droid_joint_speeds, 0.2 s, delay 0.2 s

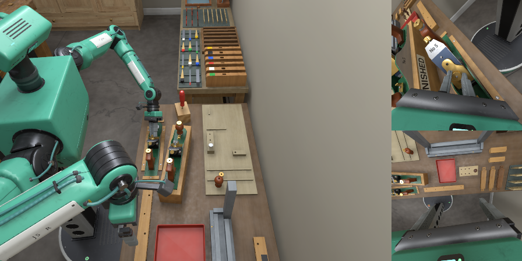R joints 13 118 9 118 125 -96 29, 376 -438 523, 0 0 -100, 0 -100 0, 110. L joints 56 68 -99 118 106 -34 -122, 369 201 64, -8 -70 -71, -58 61 -54, 24. Torso joints 691. Base. Camera 497 -705 1116, 7 65 -76, 99 -12 -1

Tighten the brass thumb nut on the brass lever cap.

[0.01, 0.00, -0.01, 0.00, 0.00, 0.00, 0.00, 0.00, 0.14, 0.00, -0.16, 0.01, 0.07, 0.04, 2.04, 0.65, 0.000, 0.000, 0.000, 0.00]
